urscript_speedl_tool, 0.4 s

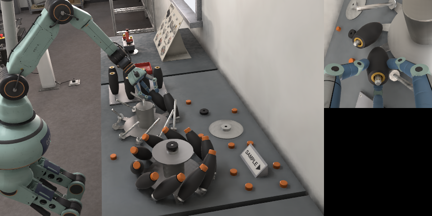R -102 802 1504, 63 70 -33, -72 68 8, 36, tips 0 -26 146, 23 13 146, -22 13 145. Base. Camera 895, -4 51 86, 100 7 0

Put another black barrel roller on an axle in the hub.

speedl(in_tool([0.000, 0.001, 0.000, 0.00, 0.00, 0.00]), a=5)
rq_move(187)
set_thumb([0.000, -0.045, 0.017])
set_index([0.054, 0.037, 0.025])
set_middle([-0.055, 0.031, 0.025])
set_base([0.000, 0.000, 0.000])
